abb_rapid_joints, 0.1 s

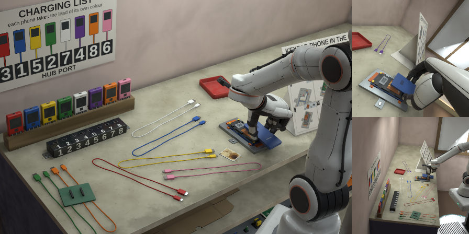R joints 29 -3 136 -75 61 107, 344 -334 54, 4 -14 -99, -36 -93 12, 45, tips 21 36 177, 34 103 178, 9 103 178, -14 61 79, -31 59 72. Torso joints 422. Camera -144 1156 1139, 39 -72 -57, -85 -52 8
MoveAbsJ [29.0,-3.3,136.4,-74.9,61.2,106.8], vmax, fine, tool0;
g_MoveTo 45.4;
Set_thumb [21.1,36.0,176.6];
Set_index [34.2,102.8,178.2];
Set_middle [8.8,102.6,178.1];
Set_ring [-14.1,61.4,79.5];
Set_little [-31.0,59.5,71.7];
Set_torso [421.5];

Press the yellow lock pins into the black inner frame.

MoveAbsJ [29.0,-3.3,136.4,-74.9,61.3,106.7], vmax, fine, tool0;
g_MoveTo 30.2;
Set_thumb [25.2,75.6,163.5];
Set_index [32.1,83.4,173.8];
Set_middle [8.0,83.6,172.0];
Set_ring [-14.2,61.5,79.4];
Set_little [-30.7,59.5,71.7];
